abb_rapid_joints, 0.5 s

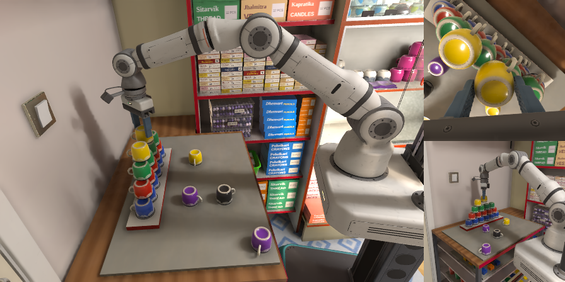R joints -4 50 56 0 74 -55, 755 52 1044, 0 0 -100, 86 -51 0, 53. Torso joints 539. Base. Camera 366 706 1441, 20 -83 -53, -98 -21 -4
MoveAbsJ [-4.3,50.3,56.0,0.0,73.9,-54.9], vmax, fine, tool0;
g_MoveTo 53.4;
Set_torso [538.8];
Set_base [0.0,0.0,0.0];

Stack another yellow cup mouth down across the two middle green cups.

MoveAbsJ [-4.4,50.9,55.1,0.0,74.3,-55.5], vmax, fine, tool0;
g_MoveTo 43.8;
Set_base [0.2,0.0,0.0];
